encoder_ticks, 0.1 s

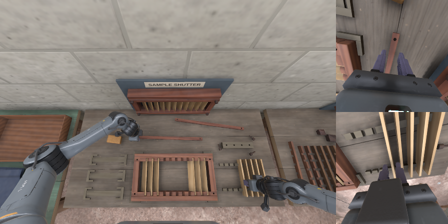R joints 21 85 -96 112 -16 -25 97, 122 -453 85, 0 0 -100, 0 -100 0, 23. L joints 37 34 -73 81 -64 -38 30, 392 196 56, 0 0 -100, 100 -1 0, 34. Torso joints 635. Base. Head 0 69. Camera 216 0 943, 36 0 -93, 0 -100 0
2291,3020,951,3318,1861,1762,3157,23,2467,2435,1222,2967,1325,1614,2389,34,635,0,0,2048,2047,2830

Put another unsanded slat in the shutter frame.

2299,2982,963,3274,1840,1771,3167,23,2467,2436,1222,2968,1324,1614,2389,34,635,0,0,2048,2047,2830
